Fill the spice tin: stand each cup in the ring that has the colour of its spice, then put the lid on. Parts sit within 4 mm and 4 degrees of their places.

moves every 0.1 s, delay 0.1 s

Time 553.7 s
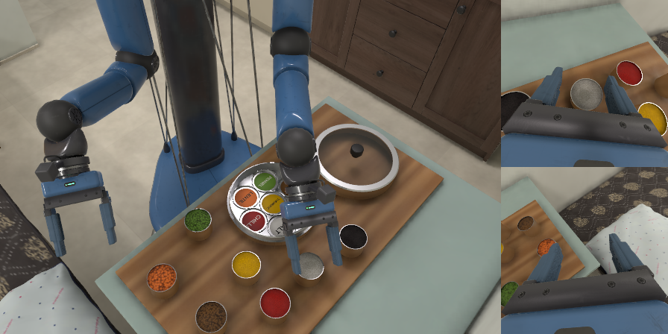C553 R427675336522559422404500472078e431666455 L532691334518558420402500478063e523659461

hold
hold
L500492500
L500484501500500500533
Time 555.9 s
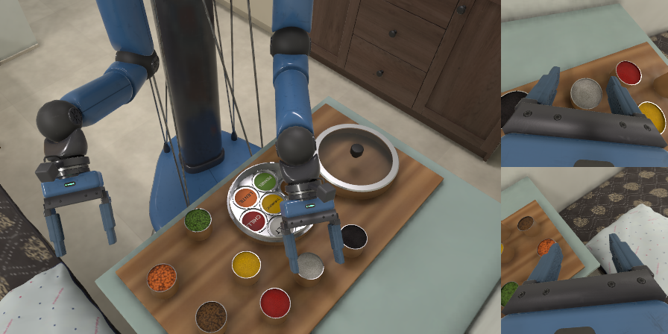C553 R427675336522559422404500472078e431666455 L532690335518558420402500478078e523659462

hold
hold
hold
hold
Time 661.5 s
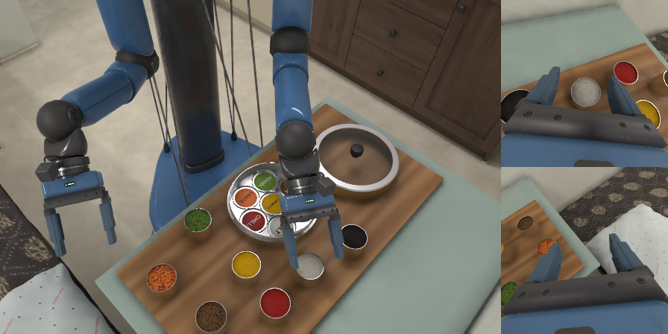C553 R427675336522559422404500472078e431666455 L532688336518558421402501478078e523659462

L500506498500500501467
L500503499
L500502499
hold
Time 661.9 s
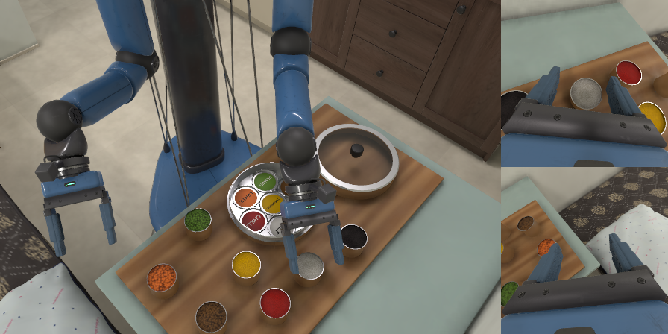C553 R427675336522559422404500472078e431666455 L532691335518558421402500478078e523659461

hold
hold
hold
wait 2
L500492500
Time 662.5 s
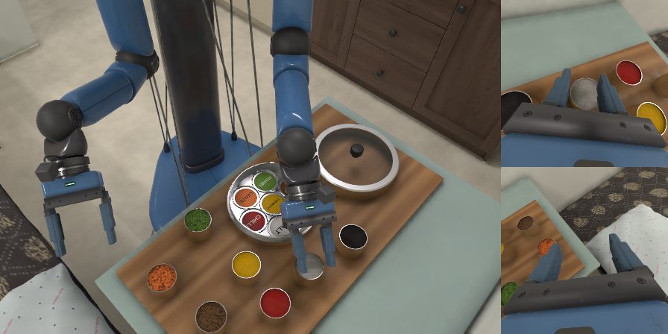C553 R427675336522559422404500472078e431666455 L532691335518558421402500478045e523659461

L500484501500500500533
L499478504
L499478508
L499489508
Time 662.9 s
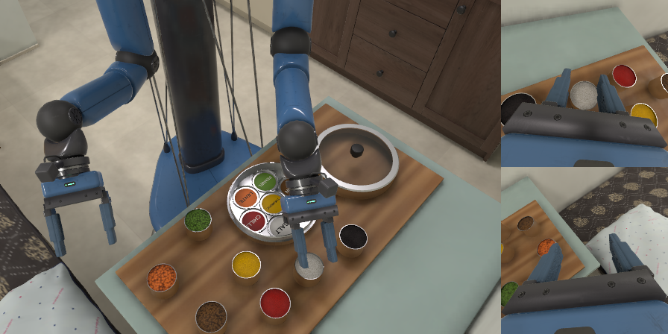C553 R427675336522559422404500472078e431666455 L532685335518558421403500478046e523659461

L499501506
L499504503
hold
hold
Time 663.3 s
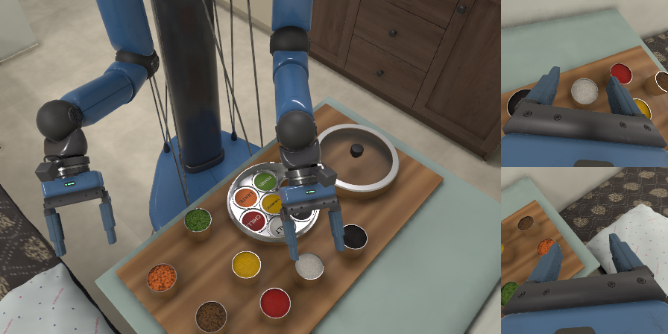C553 R427675336522559422404500472078e431666455 L531683338518558421402500478078e523660464

hold
L501507498
L501513495
L501514493
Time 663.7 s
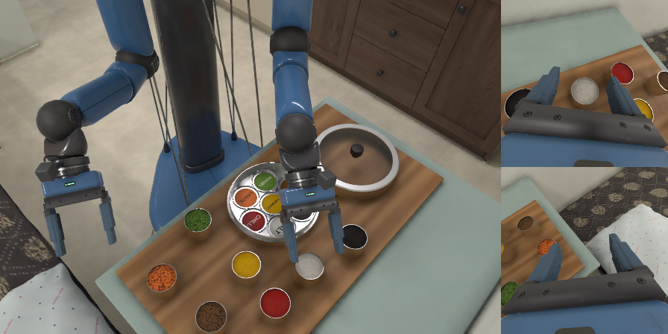C553 R427675336522559422404500472078e431666455 L531685337518558421403500478078e523660463

L501512494
L501509496
L501506498500500500467
L500503498
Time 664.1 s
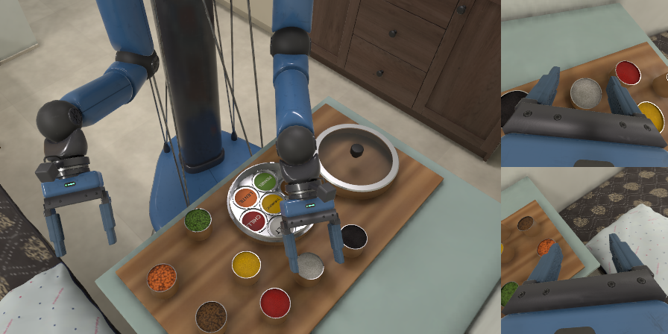C553 R427675336522559422404500472078e431666455 L532690335518558421402500478078e523659462

L500502499
hold
hold
hold
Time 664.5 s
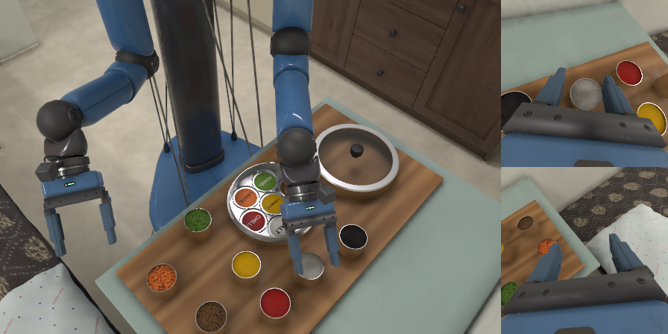C553 R427675336522559422404500472078e431666455 L532691334518558421403500478061e523659461

hold
hold
hold
L500492500
L500484501499500500533
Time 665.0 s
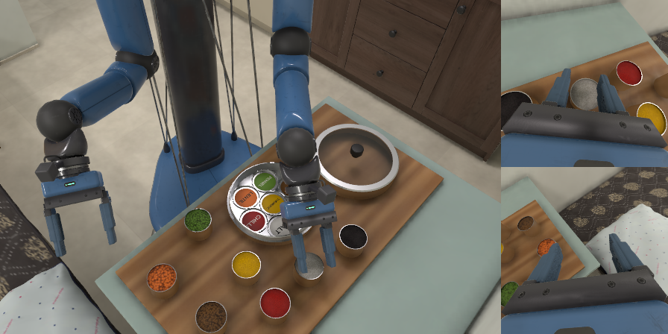C553 R427675336522559422404500472078e431666455 L532691334518558421402500478045e523659461

L499479505
L498479508
L498489508
L499500506
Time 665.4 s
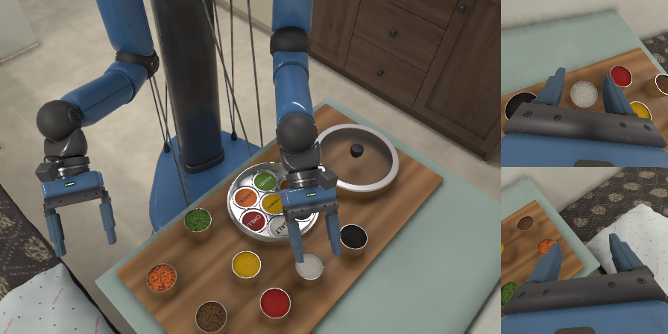C553 R427675336522559422404500472078e431666455 L531682337518557420402500478069e523659463

L500504503
hold
hold
hold
